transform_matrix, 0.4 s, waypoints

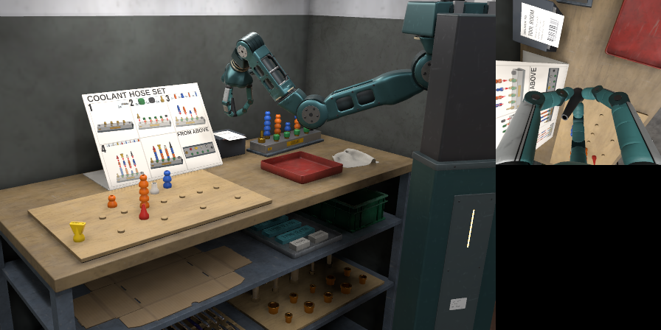R 420 475 203, 17 4 -98, -96 -22 -18, 16, tips 0 -17 151, 13 8 151, -15 9 151. Base. Camera -1176 791 548, 93 -21 -31, -22 -98 2
matrix: 0.222 -0.959 0.173 0.420 -0.975 -0.220 0.036 0.475 0.004 -0.177 -0.984 0.203; gripper: 0.016; thumb: 0.000 -0.017 0.151; index: 0.013 0.008 0.151; middle: -0.015 0.009 0.151
base: 0.000 0.000 0.000

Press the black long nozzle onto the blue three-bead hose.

matrix: 0.119 -0.970 0.214 0.525 -0.993 -0.120 0.011 0.372 0.015 -0.214 -0.977 0.216; gripper: 0.013; thumb: 0.000 0.008 0.136; index: -0.015 -0.009 0.129; middle: 0.015 -0.010 0.128
